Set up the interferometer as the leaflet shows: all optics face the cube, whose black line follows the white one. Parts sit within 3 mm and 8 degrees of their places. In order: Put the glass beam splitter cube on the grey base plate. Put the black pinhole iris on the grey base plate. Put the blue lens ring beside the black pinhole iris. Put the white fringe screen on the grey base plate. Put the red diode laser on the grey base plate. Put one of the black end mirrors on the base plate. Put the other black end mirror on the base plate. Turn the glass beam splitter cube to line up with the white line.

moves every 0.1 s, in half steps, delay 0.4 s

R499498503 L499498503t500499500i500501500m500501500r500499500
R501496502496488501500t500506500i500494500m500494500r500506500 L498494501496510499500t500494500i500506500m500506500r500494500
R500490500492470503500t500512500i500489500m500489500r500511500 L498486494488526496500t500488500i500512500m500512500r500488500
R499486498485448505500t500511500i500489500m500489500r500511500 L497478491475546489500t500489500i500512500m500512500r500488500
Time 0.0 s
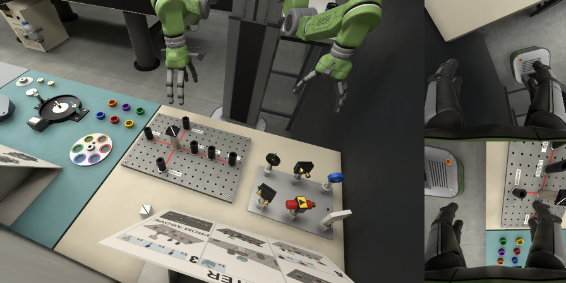C552 R471618397508599487474489404126t518426647i518574647m482574647r482426647e481579478 L587618389496600493424501565126t518574647i518426647m482426647r482574647e580588463

R499484498477428506500t500509499i500490499m500490499r500511499 L494476487461562484500t500491500i500511500m500511500r500489500
R499484498468414511500t500506500i500489500m500489500r500511500 L493476486451574474500t500494500i500511500m500511500r500489500
R499484496462406517500t500505500i500489500m500489500r500511500 L492476482446578466500t500495500i500511500m500511500r500489500
R499486496457406523500t500506500i500488500m500488500r500512500 L491474480452580457500t500495500i500511500m500511500r500489500e494534557
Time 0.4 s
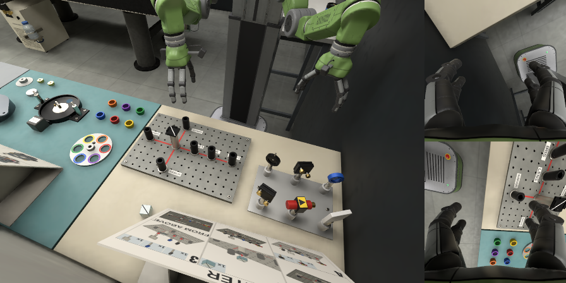C552 R471616397508598484490485402115t518435647i518565647m482565647r482435647e481579478 L586616387497599487434507575114t518565647i518435647m482435647r482565647e580589463

R501486496455408528500t500507500i500489500m500489500r500511500 L492474475464582451500t500493500i500511500m500511500r500489500
R501488496457410536500t500508500i500489500m500489500r500511500 L490474472477584446500t500492500i500511500m500511500r500489500
R500488494458414544500t500508500i500488500m500488500r500512500 L492474469493584443500t500491500i500512500m500512500r500488500
R502488493460416550500t500508500i500488500m500488500r500512500 L492476469501584441500t500491500i500512500m500512500r500488500
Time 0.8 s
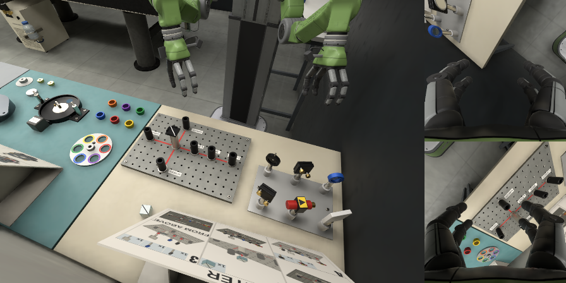C552 R471613395514593467553465423094t518443647i518553647m482553647r482448647e480582484 L585611382501588453488546588092t518557647i518448647m482448647r482552647e579600472

R502488493466416554500t500509500i500488500m500488500r500512500e504522518 L494476470503584440500t500491500i500512500m500512500r500488500
R501488496469418559500t500509500i500495500m500495500r500505500e503520509 L493478473499580441500t500492500i500512500m500512500r500488500
R500486494473420564500t500511500i500495500m500495500r500505500 L492482475491574444500t500490500i500511500m500511500r500489500
R502488493478422567500t500512500 L494488483487558456500t500488500i500506500m500506500r500494500
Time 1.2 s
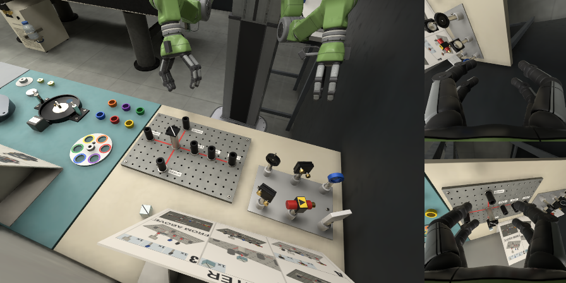C552 R472610393517584449595473487070t518453647i518539647m482539647r482461647e481587493 L583606375501582442560546565069t518547647i518461647m482461647r482539647e579600475

R502488495482420570500t500509498i500483496m500483496r500517496 L497494491490540470500t500488500i500505500m500505500r500496500
R502488495486420570500t500501500i500498500m500498500r500501500 L498500494492522482500t500494499i500502499m500502499r500498499
R502486493487422572500t500504499i500495499m500495499r500504499e504498494 L499502498496508493500t500490497i500517495m500517495r500483495
R501488491487422572500t500501501i500507502m500507502r500493502e505502496 Lt500497500i500501500m500501500r500499500
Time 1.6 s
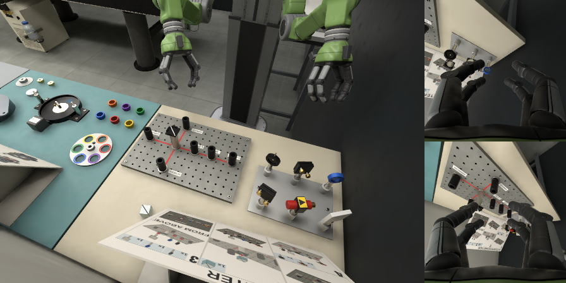C552 R472608391514579441586520547050t518465647i518531647m482531647r482470647e482590496 L581602369502580439598511517044t518535647i518475647m482475647r482525647e579596470

R502488493489422572500i500505501m500505501r500496501e504500501 L501498502500500500500t500494499i500508498m500508498r500492498
R502488493487424572500 Lt500500501i500493502m500493502r500507502
R502490493485426573500m500502500r500498500
R502490495484428575500 L499498504t500501501
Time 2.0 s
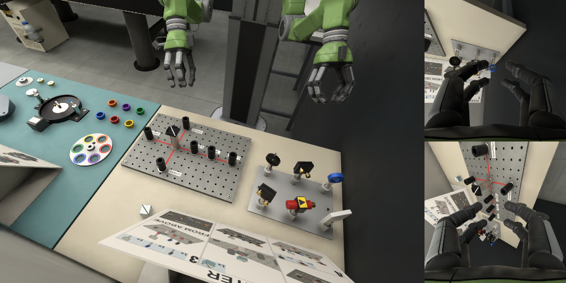C552 R472605389508578438523559577036t518471646i518524646m482524646r482476646e483589495 L581602367502577436600500503023t518523645i518484645m482484645r482516645e579597471

R502490495484430577500 Li500497501m500497501
R502492495487434579500
R501494496488440576500 Li500499500m500499500
R501498496492452562500
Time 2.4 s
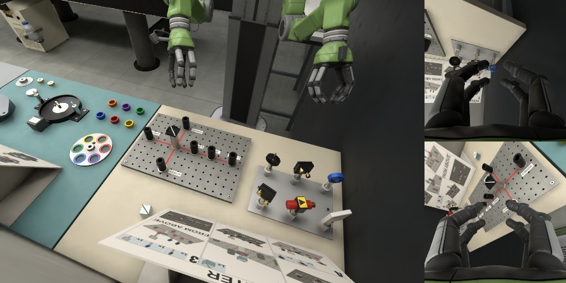C552 R472603387502574433447557562041t518472647i518528647m482528647r482472647e484590496 L581602367502577436600500502026t518522646i518480646m482480646r482520646e579597471

R501500497495466546500 L501498502
R500502500496480527500
hold
R501500502501500502500
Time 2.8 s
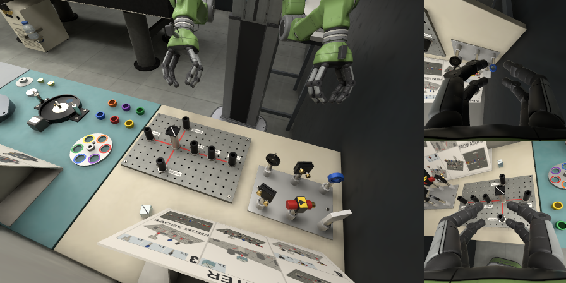C552 R472601385495567426404517521041t518472647i518528647m482528647r482472647e486591501 L581602367502577436600500503028t518522647i518478647m482478647r482521646e579597471

hold
R501498502
hold
R499498503
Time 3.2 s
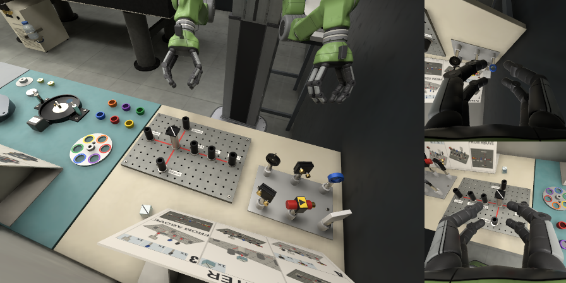C552 R472602384494564424400500509041t518472647i518528647m482528647r482472647e486592502 L581602367502577436600500503028t518522647i518478647m482478647r482521646e579597471

hold
R499498504 L499498504
R499496504
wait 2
R499500503
B503498500
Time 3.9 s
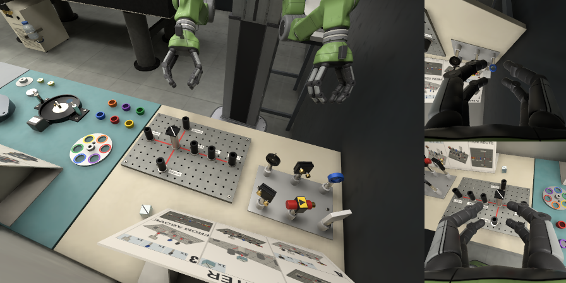C552 R472602384493565424400500509041t518472647i518528647m482528647r482472647e486592502 L581602367502577436600500503028t518522647i518478647m482478647r482521646e579597471

B512491500
B524483500
B535476501
B543471501
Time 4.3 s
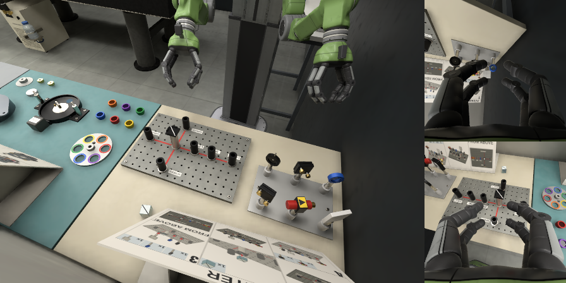C552 R472601385493565424400500509041t518472647i518528647m482528647r482472647e486592502 L581602368502577436600500503028t518522647i518478647m482478647r482521646e579597471

B547467501
L497500499 B548466500
B546468500
B540472501
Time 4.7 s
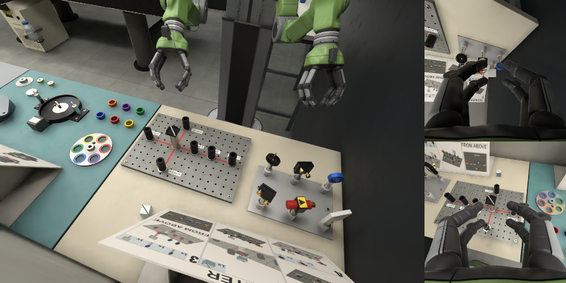C552 R461601378493564424400499509041t518472647i518528647m482528647r482472647e477592496 L570601361501576435600500503028t518522647i518478647m482478647r482521646e569597466

B532478501
B521486500
B509494500
hold
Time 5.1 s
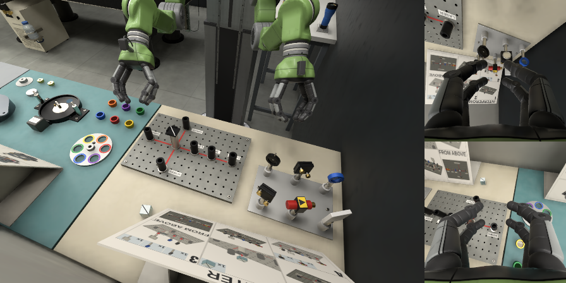C552 R438602364493565424400500509041t518472647i518528647m482528647r482472647e455592483 L547602347502577436600499503028t518522647i518478647m482478647r482521646e547597453

hold
hold
hold
hold
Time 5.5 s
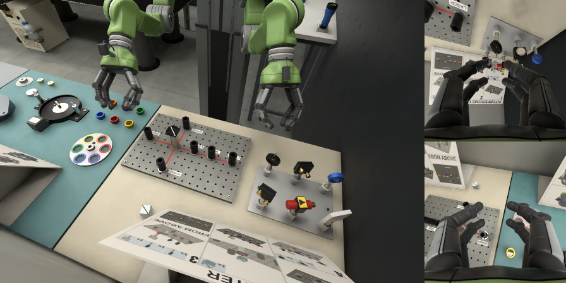C552 R430602359494565424400500509041t518472647i518528647m482528647r482472647e445592478 L539602343502577436600499503028t518522647i518478647m482478647r482521646e537597447

hold
hold
R504496505
hold
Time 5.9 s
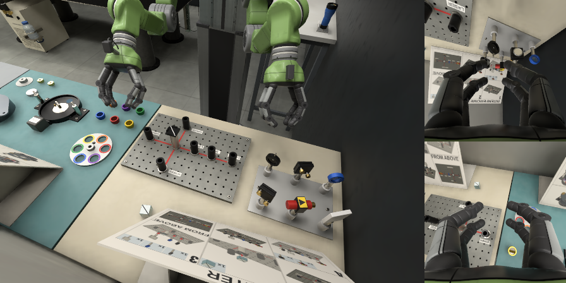C552 R432601360493565424400500509041t518472647i518528647m482528647r482472647e445592477 L541601344502577436600500503028t518522647i518478647m482478647r482521646e537597447

R503498501
R503504484
R509510463
R520522434
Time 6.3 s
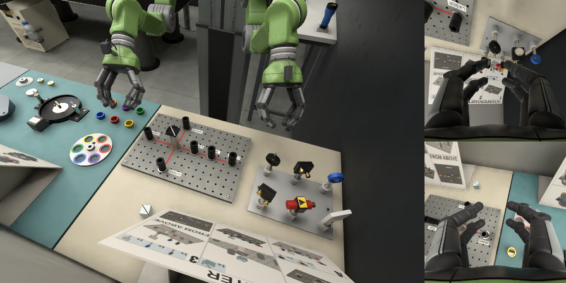C552 R431601360493565424400500509041t518472647i518528647m482528647r482472647e445592477 L540601343502577436600500503028t518522647i518478647m482478647r482521646e537597447

R529534412
R535542397
R538550388
R539554385
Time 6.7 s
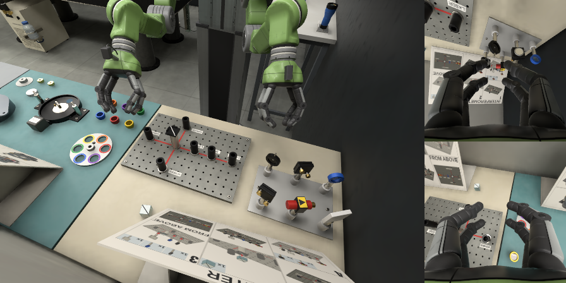C552 R433603354493565424400500509041t518472647i518528647m482528647r482472647e445592474 L540601343502577436600500503028t518522647i518478647m482478647r482521646e537597447

R538556388
R537558392
R535558397
R530556414
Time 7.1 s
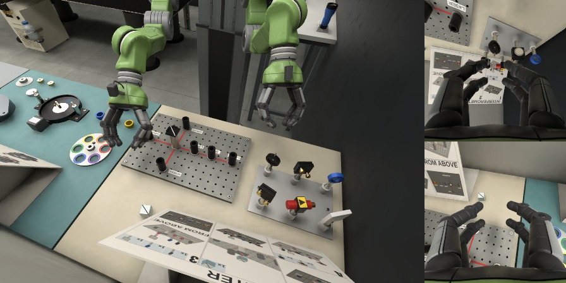C552 R440614330493565425400500509041t518472647i518528647m482528647r482472647e446590456 L540601343502577436600500503028t518522647i518478647m482478647r482521646e537597447

R523552433496500499500
R515546459
R507540483
R501528497
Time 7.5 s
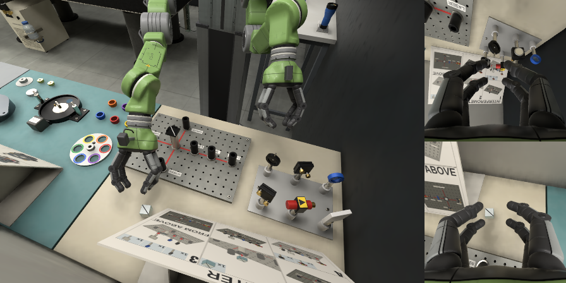C552 R448627306493565425400500509041t518472647i518528647m482528647r482472647e449583433 L540602343502577436600500503028t518522647i518478647m482478647r482521646e537597447

hold
R499500504
hold
Rt500501500i500499500m500499500r500501500
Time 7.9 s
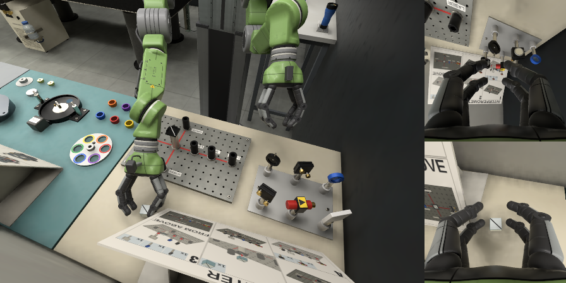C552 R451637298493564424400500509041t518472647i518528647m482528647r482472647e451575421 L540602343502577436600500503028t518522647i518478647m482478647r482521646e537597447

R499502504t500506500i500493500m500494500r500506500
R498508505t500512500i500488500m500488500r500512500
R498512505t500512500i500487500m500488500r500512500
R498512505500500500500t500511500i500489500m500488500r500512500
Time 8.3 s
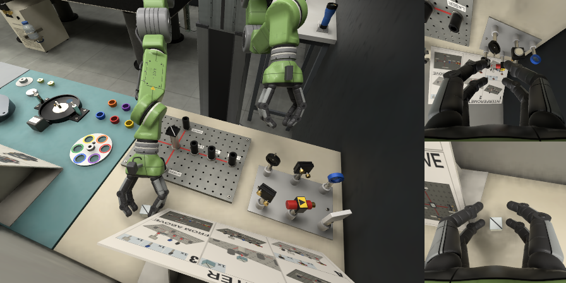C552 R451638298493564423400500509041t518472647i518528647m482528647r482472647e451575420 L540601343502577436600500503028t518522647i518478647m482478647r482521646e537597447

R499510504t500504499i500494498m500493498r500506498
Rt500506496i500489494m500486494r500514494
Rt500510493i500483490m500478489r500522489
Rt500510494i500484492m500477489r500523489
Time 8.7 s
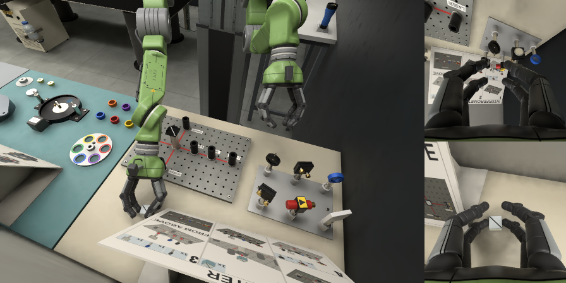C552 R451640298493564423400500509018t518484647i518517647m482519647r482481647e451575419 L540602343502577436600500503028t518522647i518478647m482478647r482521646e537597447

Rt500506497i500491496r500522490
R498502507t500498501i500502501m500488495r500512495
Rt500492503i500510504m500496499r500504499
Ri500510504r500504499
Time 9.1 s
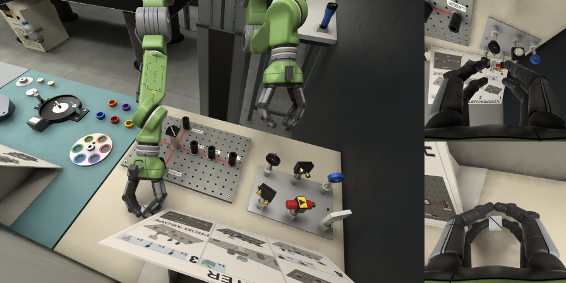C552 R451641298493564423400500509000t518492642i518504641m482518646r482482646e451574418 L540602343502577436600500503028t518522647i518478647m482478647r482521646e537597447

R500490506t500498501i500503501m500491497r500509497
R501472510t500508497i500490496m500483493r500518493
R504456524500502500500t500512495i500483492m500477490r500523490
R509448545500506500500i500487494
R516448566500508500500
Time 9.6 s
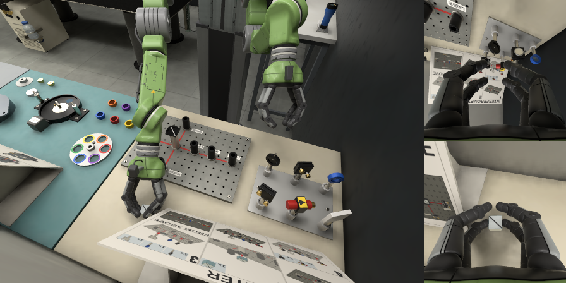C552 R451641298493564423400500509009t518486645i518511644m482519646r482481646e451574418 L540601343502577436600500503028t518522647i518478647m482478647r482521646e537597447

R523442587500512500500t500498501i500503501m500488496r500512496
R527438605500514500500t500492503i500511504m500496499r500504499
R529438615500516500500
R529444617501516502500t500498500i500503501m500491497r500509497
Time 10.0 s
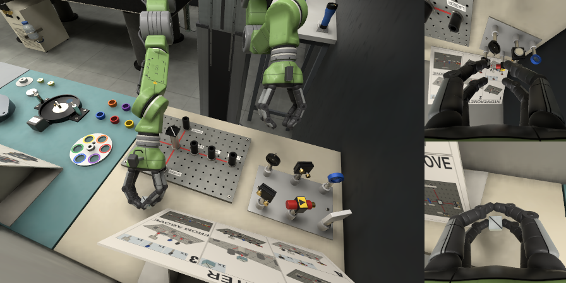C552 R452634303492565424401500511000t518492642i518504641m482518646r482482646e452580427 L540602343502577436600500503028t518522647i518478647m482478647r482521646e537597447

R529450617501518502500t500507497i500490496m500482493r500518493e511508587 Le499502498
R530458612500518500500t500512495i500483492m500477490r500523490
R525470597500514500500i500486494
R520488578503512501500i500492497
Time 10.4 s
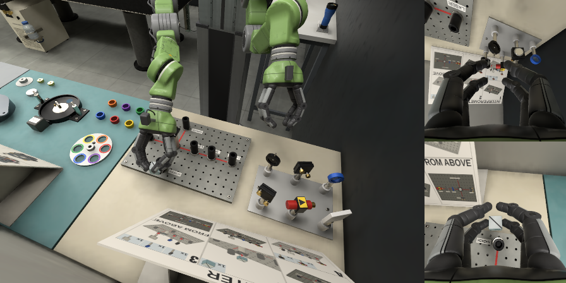C552 R457621324485564425402500520010t518486645i518512644m482519646r482481646e455589447 L540601343502577436600500503028t518522647i518478647m482478647r482521646e537597447

R512506547t500498501i500503502m500488496r500512496
R505520520t500492503i500511504m500496499r500504499
R500516506500502500500
Rt500498501i500503501m500491497r500509497
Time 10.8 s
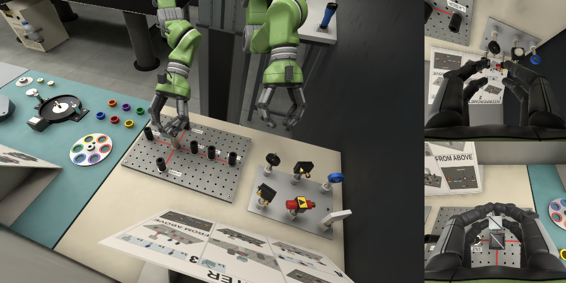C552 R463612348477564426405500530000t518492642i518504641m482518646r482482646e456591466 L540602343502577436600500503028t518522647i518478647m482478647r482521646e537597447

Rt500507497i500490496m500482493r500518493
Rt500513495i500483492m500477490r500523490
Rt500510496
Rt500505498i500493497m500479491r500521491
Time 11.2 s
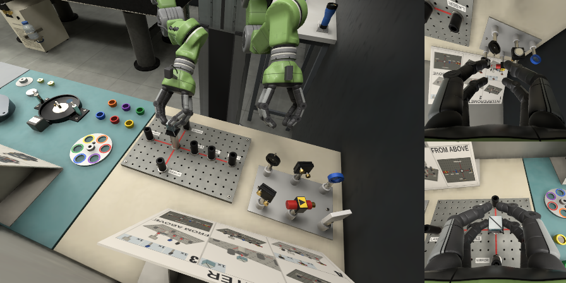C552 R465614354474564428406500534010t518486645i518511644m482519646r482481646e456592470 L540602343502577436600500503028t518522647i518478647m482478647r482521646e537597447

Rt500497501i500503501m500489496r500511496
Rt500492503i500511504m500496499r500504499
Ri500510504
Rt500498500i500502501m500490497r500510497
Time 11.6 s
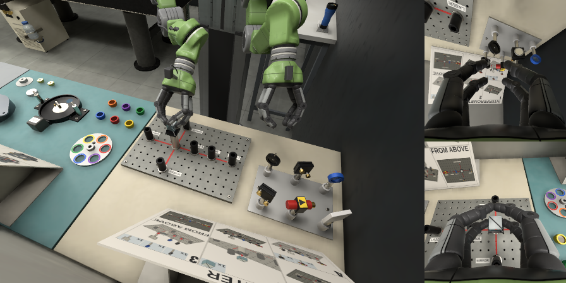C552 R465614354474564428406500534000t518493643i518504641m482518646r482482646e456592470 L540601343502577436600500503028t518522647i518478647m482478647r482521646e537597447

R499500503502500499500t500508497i500489496m500482493r500518493
R498500501506500498500t500512495i500483492m500477490r500523490
R500500500508500497500
R500500500508500497500t500505498i500493497m500479491r500521491
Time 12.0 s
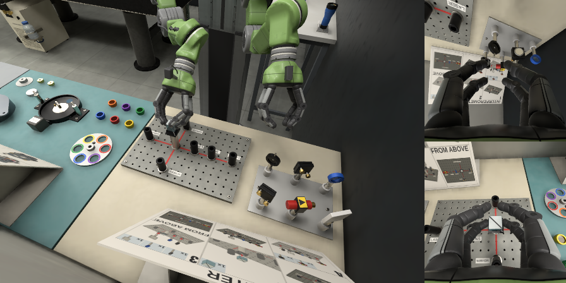C552 R465614354474564428406500534012t518486645i518513645m482519646r482481646e456592470 L540602343502577436600500503028t518522647i518478647m482478647r482521646e537597447

R498502501506500498500t500497501i500503501m500489496r500511496
R499506503t500492503i500511504m500496499r500504499
R499510504
R499510504t500499500i500503501m500491497r500510497
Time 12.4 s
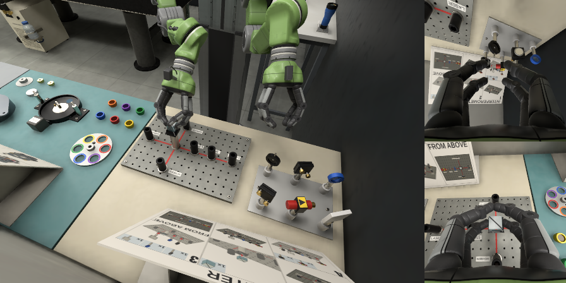C552 R465615354475568431406500534000t518492643i518504641m482518646r482482646e456591468 L540602343502577436600500503028t518522647i518478647m482478647r482521646e537597447

Rt500508497i500489496m500482493r500518493
R499502503t500512495i500483492m500477490r500523490
hold
Rt500505498i500493496m500479491r500521491
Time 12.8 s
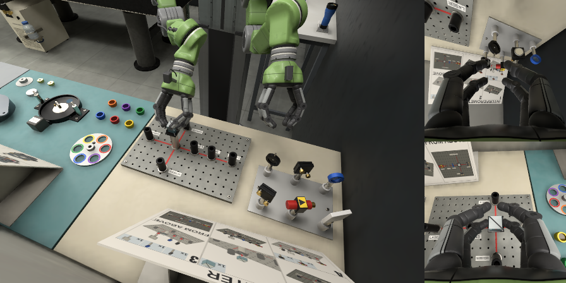C552 R465617354475569432406500534012t518485645i518513645m482519646r482481646e456591467 L540602343502577436600500503028t518522647i518478647m482478647r482521646e537597447

Rt500497501i500503501m500489496r500511496
Rt500492503i500511504m500496499r500504499
hold
Rt500499500i500502501m500490497r500510497
Rt500508496i500489495m500481493r500519493
Rt500512495i500483493m500477491r500523491
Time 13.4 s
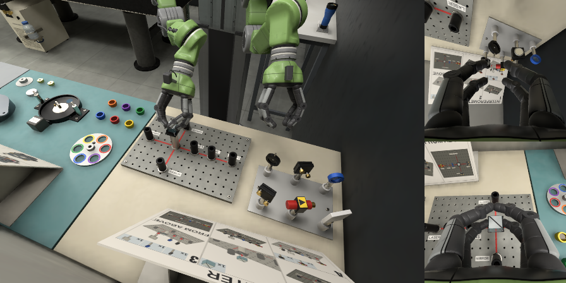C552 R465617354475569432406500534000t518492643i518505641m482518646r482482646e456591468 L540602343502577436600500503028t518522647i518478647m482478647r482521646e537597447

hold
Ri500492497m500478491r500522491
Rt500498501i500503501m500488496r500512496
Rt500492503i500511504m500496499r500504499
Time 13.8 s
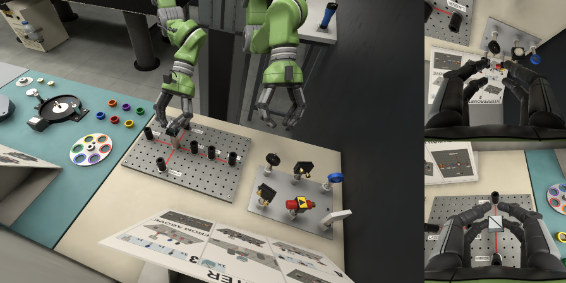C552 R465617354475569432406500534005t518489644i518509643m482518646r482482646e456591468 L540602343502577436600500503028t518522647i518478647m482478647r482521646e537597447

hold
Rt500497501i500504502m500491498r500509498
Rt500507497i500490496m500483494r500517494
Rt500512495i500483492m500477490r500523490
hold
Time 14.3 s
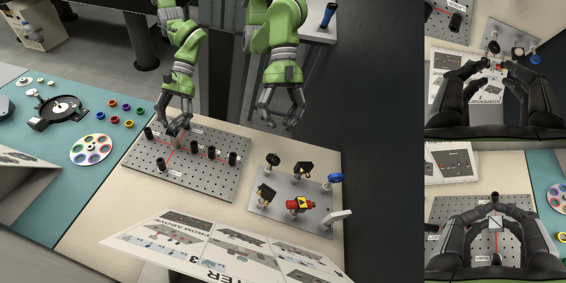C552 R465617354475569432406500534001t518490644i518507642m482518646r482482646e456591468 L540602343502577436600500503028t518522647i518478647m482478647r482521646e537597447

Ri500492496
Rt500498501i500503501m500488496r500512496
Rt500492503i500511504m500496499r500504499
hold
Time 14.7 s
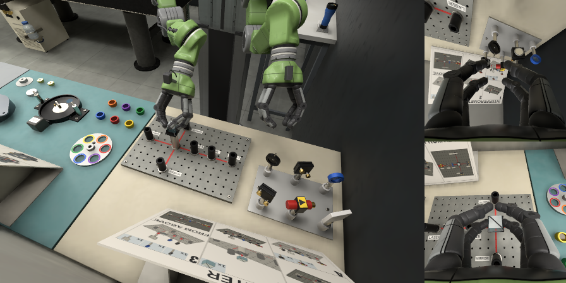C552 R465617354475569432406500534000t518492643i518505641m482518646r482482646e456591468 L540602343502577436600500503028t518522647i518478647m482478647r482521646e537597447

Rt500498501i500503502m500491498r500509498
Rt500507497i500490496m500483493r500517493
Rt500513495i500483492m500477490r500523490
Rt500510496i500486493
Ri500492497m500478491r500522491
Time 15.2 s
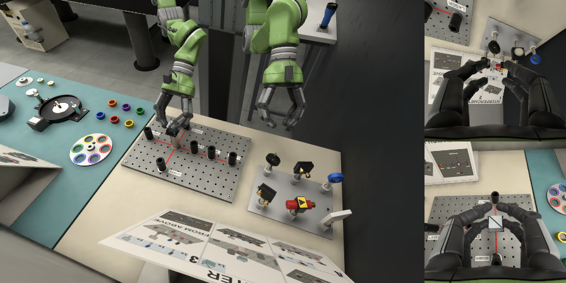C552 R465617354475569432406500534010t518486645i518512644m482519646r482481646e456591468 L540601343502577436600500503028t518522647i518478647m482478647r482521646e537597447

Rt500497501i500502501m500488496r500512496
Rt500491503i500510504m500496499r500504499
hold
Rt500498501i500504502m500491498r500509498
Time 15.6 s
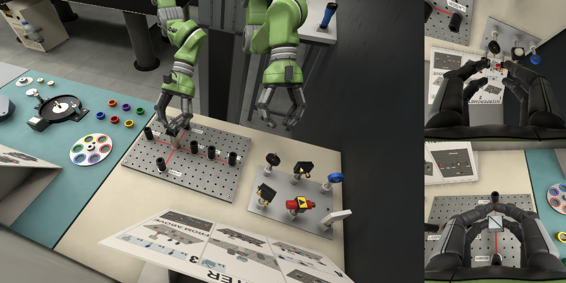C552 R465617354475569432406500534000t518493643i518504641m482518646r482482646e456591468 L540602343502577436600500503028t518522647i518478647m482478647r482521646e537597447

Rt500508497i500491496m500483494r500517494
Rt500513494i500484492m500477490r500523490
Rt500510495i500486493
Rt500505498i500492497
Rt500497501i500502501m500488496r500512496
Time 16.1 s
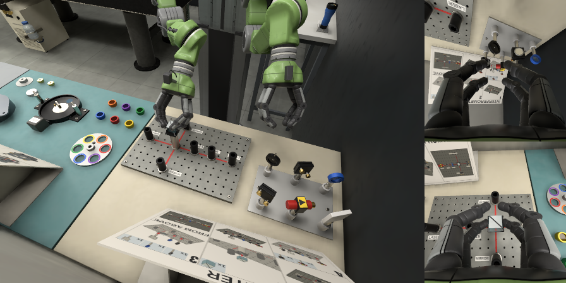C552 R465617354475569432406500534012t518485645i518512645m482519646r482481646e456591468 L540601343502577436600500503028t518522647i518478647m482478647r482521646e537597447

Rt500492503i500511504m500496499r500504499
Rt500492503
Rt500498501i500504501m500491497r500509497
Rt500507497i500490496m500482493r500517493
Rt500513495i500482493m500477491r500523491
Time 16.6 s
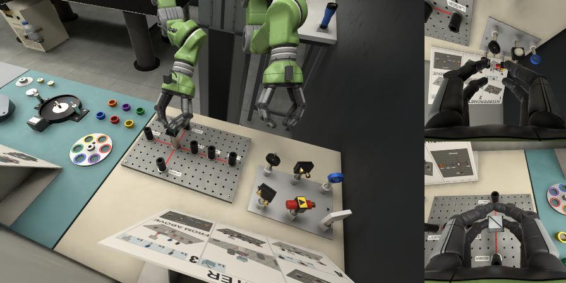C552 R465617354475569432406500534000t518492643i518504641m482518646r482482646e456591468 L540602343502577436600500503028t518522647i518478647m482478647r482521646e537597447

Rt500510496i500486494
Rm500478491r500522491
Rt500498501i500502501m500488496r500512496
Rt500492503i500511504m500496499r500504499
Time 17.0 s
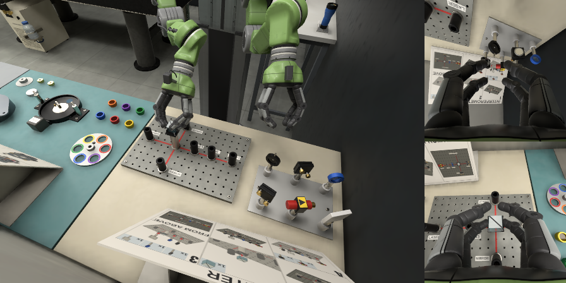C552 R465617354475569432406500534007t518488644i518510643m482518646r482482646e456591468 L540602343502577436600500503028t518522647i518478647m482478647r482521646e537597447

hold
Rt500497500i500504501m500491497r500509497
Rt500507497i500490496m500482494r500518494
Rt500512495i500483492m500477490r500523490
hold
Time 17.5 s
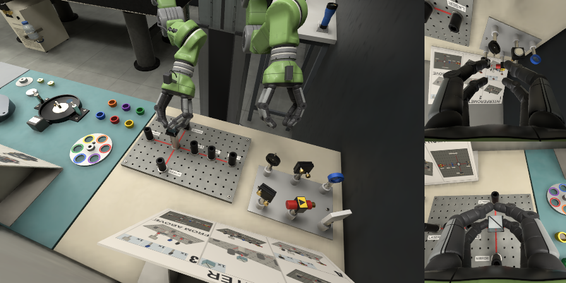C552 R465617354475569432406500534001t518490644i518507642m482518646r482482646e456591468 L540601343502577436600500503028t518522647i518478647m482478647r482521646e537597447

Ri500492497
Rt500498501i500503502m500488496r500512496
Rt500492503i500511504m500496499r500504499
hold
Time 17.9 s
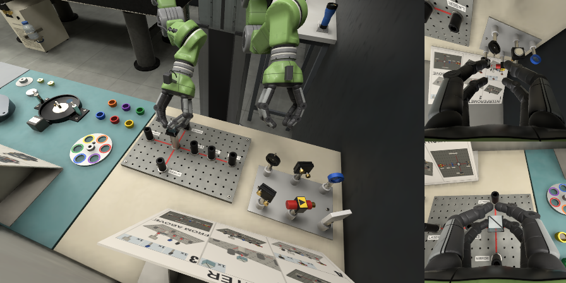C552 R465617354475569432406500534000t518492643i518505641m482518646r482482646e456591468 L540602343502577436600500503028t518522647i518478647m482478647r482521646e537597447

Rt500498501i500503501m500491497r500509497
Rt500507497i500490496m500482493r500518493
Rt500513495i500483492m500477490r500523490
Rt500510496
Ri500492497r500522491
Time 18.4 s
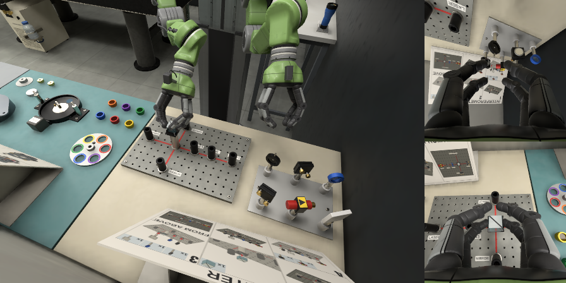C552 R465617354475569432406500534010t518486645i518511644m482519646r482481646e456591468 L540601343502577436600500503028t518522647i518478647m482478647r482521646e537597447

Rt500500499i500499500m500484494r500516494
Rt500493502i500508503m500494498r500506498
Rt500492502i500510503m500496499r500504499
Rt500494502i500509503
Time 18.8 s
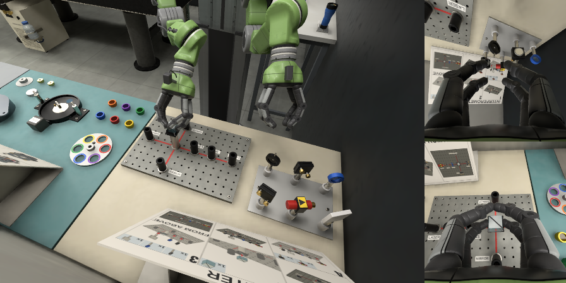C552 R465617354475569432406500534000t518493643i518504641m482518646r482482646e456591468 L540602343502577436600500503028t518522647i518478647m482478647r482521646e537597447

Rt500503499i500497499m500488496r500512496
Rt500510496i500486494m500479492r500521492
Rt500512495i500483492m500477490r500523490
Rt500507497i500489495m500479491r500521491 L500498500500496500500
Rt500496501i500504501m500489496r500511496 L499498492500484500500
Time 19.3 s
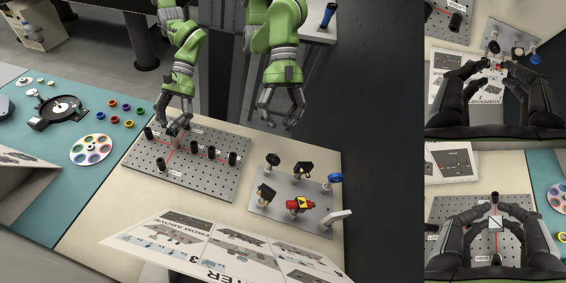C552 R465617354475569432406500534011t518485645i518512644m482519646r482481646e456591468 L540602343502577436600500503028t518522647i518478647m482478647r482521646e537597447

R501496502t500482504i500520505m500506500r500494500 L499502484500468500500
Rt500475504i500529506m500514501r500485501 L500514470500450500500
Rm500516501r500484501 L500522462500434500500
Rt500490501 L500530458500426500500
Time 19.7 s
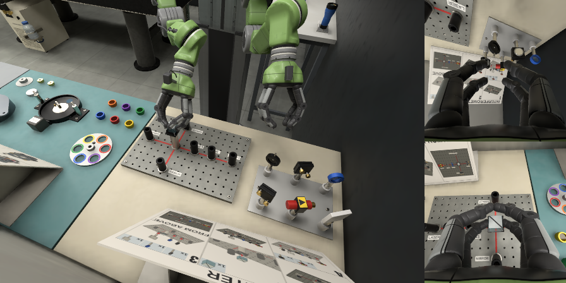C552 R465617354475569432406500534000t518492642i518504641m482518646r482482646e456591468 L541602343503577436600500504028t518522647i518478647m482478647r482521646e537597447

R499492503m500505500r500495500 L500534458499426498500
R499476503r500499500 L499534466497438499500
R491460505 L499530477498458501500
R475456515502504499500r500501500 L499528492500478500500
